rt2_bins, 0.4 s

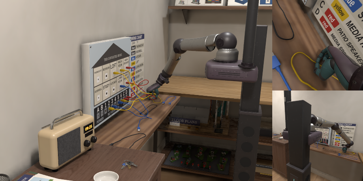R 587 -362 -2, 3 -5 -100, 87 50 0, 0, tips 18 36 106, 20 49 107, 7 45 63, -10 43 56, -22 42 51. Base. Camera -32 1818 624, 31 -92 -24, -95 -33 1

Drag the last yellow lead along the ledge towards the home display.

0 126 130 137 129 129 115 236 128 118 131 125 144 132 127 128 135 128 127 133 128 127 133 128 128 128
